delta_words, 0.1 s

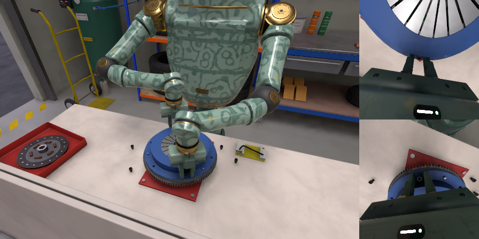R -27 558 686, 0 100 0, 98 0 19, 24. L 19 558 434, 1 100 -1, 99 -1 16, 24. Base. Camera 642, -1 60 80, 100 1 0

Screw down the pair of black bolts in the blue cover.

R left 2 up 2 away 12 ccw 10 L right 2 up 2 near 13 cw 10 B500500500
